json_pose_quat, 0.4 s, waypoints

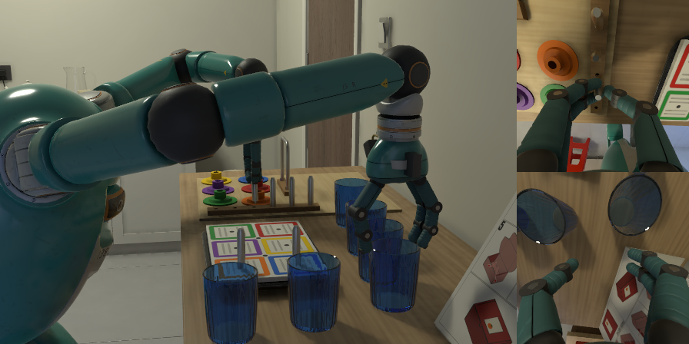R 586 -388 139, -1 3 -100, 97 25 0, 70, tips 0 -44 145, 12 43 146, -12 43 146. L 459 203 97, 1 0 -100, 0 -100 0, 2, tips 0 9 145, 12 -9 146, -12 -12 146. Base. Camera 294 -1209 436, 12 97 -22, 99 -13 -1
{"right": {"position": [0.586, -0.388, 0.139], "rotation": [0.011, -0.611, -0.792, -0.008], "gripper": 0.070, "thumb": [0.000, -0.044, 0.145], "index": [0.012, 0.043, 0.146], "middle": [-0.012, 0.043, 0.146]}, "left": {"position": [0.459, 0.203, 0.097], "rotation": [0.002, 1.000, -0.002, 0.006], "gripper": 0.002, "thumb": [0.000, 0.009, 0.145], "index": [0.012, -0.009, 0.146], "middle": [-0.012, -0.012, 0.146]}, "base": [0.000, 0.000, 0.000]}

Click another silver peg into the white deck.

{"right": {"middle": [-0.012, 0.043, 0.147]}, "left": {"position": [0.472, 0.047, 0.119], "rotation": [-0.010, 1.000, -0.002, 0.004], "gripper": 0.000, "thumb": [0.000, 0.002, 0.142], "index": [0.012, -0.005, 0.144], "middle": [-0.012, -0.004, 0.143]}}
